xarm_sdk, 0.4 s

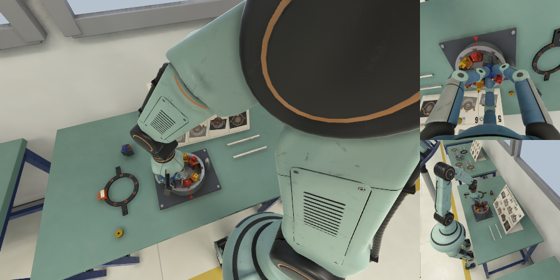R 294 228 145, 1 0 -100, 64 77 1, 8, tips 0 -8 145, 12 6 147, -13 7 146. Base. Camera 36 187 698, 53 -18 -83, -32 -95 0
arm.set_servo_cartesian([293.6, 227.6, 145.0, 179.7, 0.3, 140.2])
arm.set_gripper_position(50)
arm.move_thumb(0.0, -8.4, 145.4)
arm.move_index(12.1, 6.2, 147.0)
arm.move_middle(-13.0, 6.8, 146.5)
base.move(0.0, 0.0, 0.0)

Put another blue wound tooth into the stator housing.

arm.set_servo_cartesian([290.3, 226.4, 136.4, 178.1, -0.4, 140.2])
arm.set_gripper_position(0)
arm.move_thumb(0.0, -3.3, 142.5)
arm.move_index(-8.9, 2.2, 135.0)
arm.move_middle(7.9, 1.7, 134.6)
base.move(0.1, 0.1, 0.0)
